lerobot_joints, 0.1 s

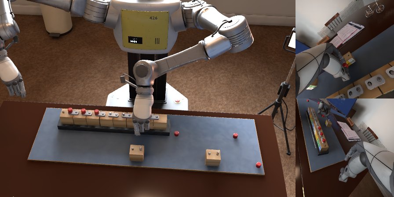R joints 113 103 -106 111 121 -53 -18, 559 -450 181, 0 0 -100, 76 65 0, 16, tips 16 28 123, 17 74 124, 6 47 80, -11 43 71. L joints 108 45 -104 120 57 -67 110, 635 17 90, 5 0 -100, -100 0 -5, 5, tips 17 -35 121, 19 -64 123, 7 -48 69, -11 -46 61. Torso joints 503. Base. Camera 1442 102 1116, -69 -5 -72, -7 100 1
{"right_j1.pos": 113.2, "right_j2.pos": 103.3, "right_j3.pos": -105.8, "right_j4.pos": 111.1, "right_j5.pos": 120.5, "right_j6.pos": -53.2, "right_j7.pos": -18.3, "right_grip.pos": 15, "right_thumb_x.pos": 16.0, "right_thumb_y.pos": 28.2, "right_thumb_z.pos": 122.6, "right_index_x.pos": 17.4, "right_index_y.pos": 73.6, "right_index_z.pos": 123.8, "right_middle_x.pos": 6.5, "right_middle_y.pos": 46.9, "right_middle_z.pos": 80.0, "right_ring_x.pos": -10.5, "right_ring_y.pos": 43.1, "right_ring_z.pos": 71.2, "left_j1.pos": 107.9, "left_j2.pos": 44.8, "left_j3.pos": -104.2, "left_j4.pos": 119.9, "left_j5.pos": 57.2, "left_j6.pos": -67.1, "left_j7.pos": 109.8, "left_grip.pos": 5, "left_thumb_x.pos": 17.2, "left_thumb_y.pos": -34.8, "left_thumb_z.pos": 121.3, "left_index_x.pos": 18.7, "left_index_y.pos": -64.4, "left_index_z.pos": 123.2, "left_middle_x.pos": 6.9, "left_middle_y.pos": -47.7, "left_middle_z.pos": 68.6, "left_ring_x.pos": -10.6, "left_ring_y.pos": -45.5, "left_ring_z.pos": 61.0, "t1.pos": 502.6, "forward.pos": 0.0, "left.pos": 0.0, "turn_left.pos": 0.0}

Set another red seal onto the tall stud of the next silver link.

{"right_j1.pos": 113.2, "right_j2.pos": 103.3, "right_j3.pos": -105.8, "right_j4.pos": 111.1, "right_j5.pos": 120.5, "right_j6.pos": -53.0, "right_j7.pos": -18.3, "right_grip.pos": 15, "right_thumb_x.pos": 15.8, "right_thumb_y.pos": 27.9, "right_thumb_z.pos": 122.1, "right_index_x.pos": 17.4, "right_index_y.pos": 73.5, "right_index_z.pos": 123.2, "right_middle_x.pos": 6.4, "right_middle_y.pos": 47.2, "right_middle_z.pos": 80.1, "right_ring_x.pos": -10.5, "right_ring_y.pos": 43.1, "right_ring_z.pos": 71.3, "left_j1.pos": 110.6, "left_j2.pos": 39.8, "left_j3.pos": -102.0, "left_j4.pos": 120.5, "left_j5.pos": 60.6, "left_j6.pos": -70.5, "left_j7.pos": 113.6, "left_grip.pos": 0, "left_thumb_x.pos": 17.0, "left_thumb_y.pos": -39.1, "left_thumb_z.pos": 120.3, "left_index_x.pos": 19.5, "left_index_y.pos": -59.4, "left_index_z.pos": 121.3, "left_middle_x.pos": 6.9, "left_middle_y.pos": -47.7, "left_middle_z.pos": 68.5, "left_ring_x.pos": -11.6, "left_ring_y.pos": -46.4, "left_ring_z.pos": 60.2, "t1.pos": 503.2, "forward.pos": 0.0, "left.pos": 0.0, "turn_left.pos": 0.0}
